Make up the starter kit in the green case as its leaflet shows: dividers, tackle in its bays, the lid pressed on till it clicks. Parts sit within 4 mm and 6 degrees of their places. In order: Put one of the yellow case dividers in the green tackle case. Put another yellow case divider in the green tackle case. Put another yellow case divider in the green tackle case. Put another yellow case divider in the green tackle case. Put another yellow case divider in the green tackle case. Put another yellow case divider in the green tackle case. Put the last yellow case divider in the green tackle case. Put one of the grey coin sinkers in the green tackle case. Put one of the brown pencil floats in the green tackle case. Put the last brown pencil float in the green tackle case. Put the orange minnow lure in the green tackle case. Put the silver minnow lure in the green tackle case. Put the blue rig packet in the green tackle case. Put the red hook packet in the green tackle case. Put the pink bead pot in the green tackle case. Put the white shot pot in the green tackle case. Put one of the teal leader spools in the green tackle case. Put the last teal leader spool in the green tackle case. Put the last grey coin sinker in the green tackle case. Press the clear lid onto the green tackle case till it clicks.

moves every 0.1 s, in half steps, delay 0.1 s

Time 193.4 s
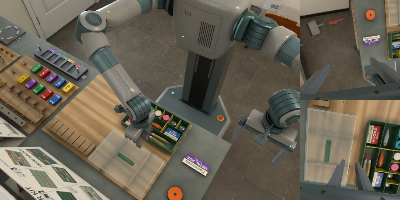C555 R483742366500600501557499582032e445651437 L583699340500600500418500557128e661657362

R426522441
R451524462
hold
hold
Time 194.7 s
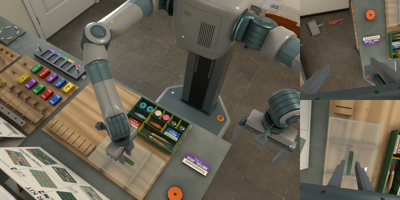C555 R470749355500600500557500582032e447659434 L583699340500600500418500557128e661657362

R501516503
R501510503
hold
hold
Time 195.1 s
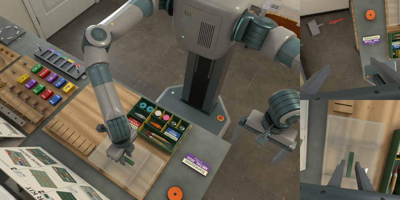C555 R470752355500600500557500582032e447661434 L583699340500600500418500557128e661657362

hold
R499498504500500500468
hold
hold
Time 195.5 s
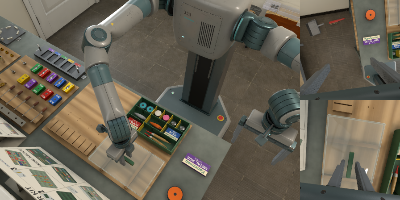C555 R470752355500600501557500582013e447661434 L583699340500600500418500557128e661657362

hold
R499496502
R499486502
R501476503
R501460503
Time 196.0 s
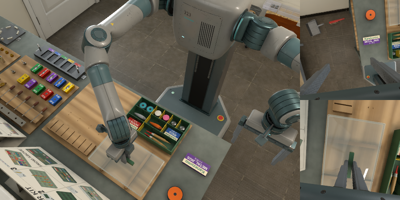C555 R470751355500600501557500583013e447660434 L582699340500600500418500557128e661657362

R503452507
R517446526
R533448551
R551456575e472446532
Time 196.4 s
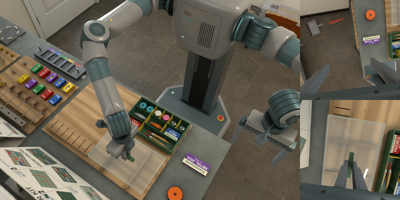C555 R474742359499600500557500582013e445654436 L583699340500600500418500557128e661657362

R563468593e472444534
R571478603e473454533
R575486608e478462529
R575494608e484468523
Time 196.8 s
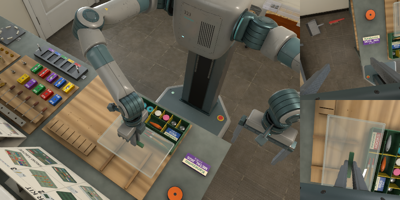C555 R484739373499600500557501582013e441645442 L583699340500600500418500557128e661657362

R575500608e491472518
R575506608e495478511
R571514606e498486506
R557522587e504496498
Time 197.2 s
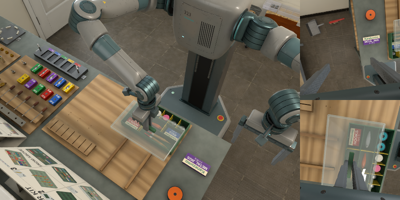C555 R496740390499600500557501582013e439640445 L583699340500600500418500557128e661657362

R543526565
R525520538
hold
hold
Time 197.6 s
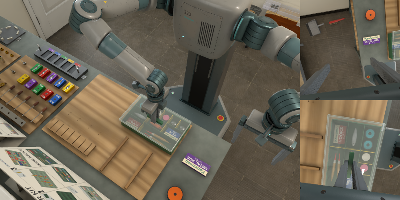C555 R502744398500600501557500583013e440640444 L583699340500600500418500557128e661657362

hold
R501498503
hold
R501500503
R501502503
R501504503
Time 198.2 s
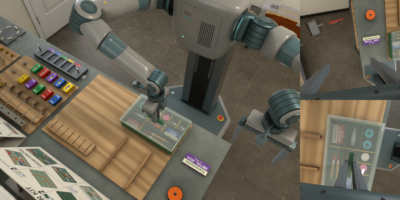C555 R502744398500600501557500582013e440641444 L583699340500600500418500557128e661657362

R501506503
R501506503
R501508503
R499508502
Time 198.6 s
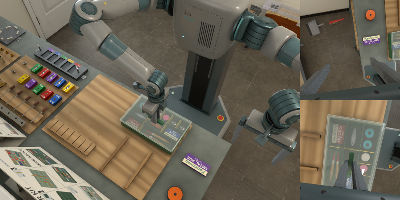C555 R502745398500600501556500583013e440641443 L583699340500600500418500557128e661657362

R498510503
R498510503
R499510504
R501506503
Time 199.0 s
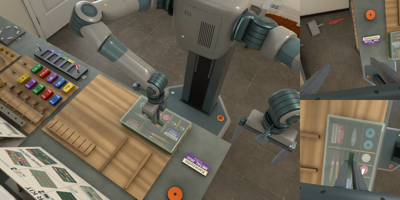C555 R502748398500600501557500582013e440643443 L583699340500600500418500557128e661657362

hold
R501500503
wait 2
R501502503
R501508503
R501512503
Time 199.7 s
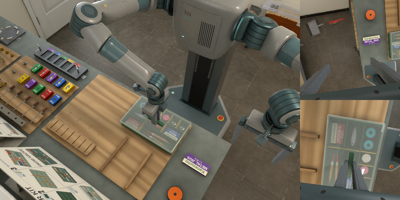C555 R502748398500600500557500583013e440643443 L583699340500600500418500557128e661657362

R499516502
R499520502
R499524502
hold
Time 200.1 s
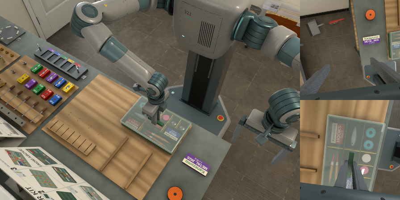C555 R502748398500600500557500582013e440644443 L583699341500600500418500557128e661657362

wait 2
R499516504
R499508504
R499500504
R501494503
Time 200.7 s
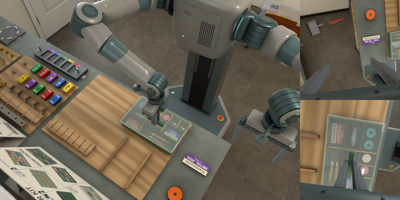C555 R502748398500600500557500582013e440644443 L583699340500600500418500557128e661657362

hold
R501492503
hold
hold
